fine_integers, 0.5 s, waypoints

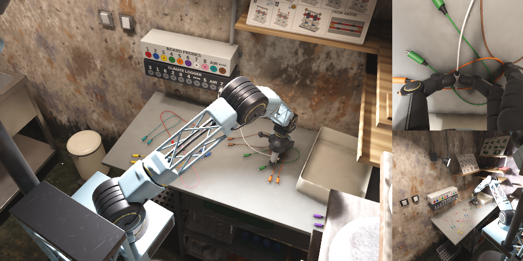R 794 -280 13, 4 0 -100, 99 9 4, 4, tips 0 -16 157, 30 107 170, 0 11 160, -30 103 172. Base. Camera -249 -486 1239, 59 37 -72, 52 -85 -2
79427,-28037,1323,20947,23019,497,399,0,-1614,15705,3034,10719,16984,0,1115,15956,-3035,10342,17242,0,0,0

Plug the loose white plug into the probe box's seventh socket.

79419,-28040,5245,20965,23061,406,0,0,173,14583,3034,9693,17522,0,-1786,13956,-3034,9701,17576,-5,0,0
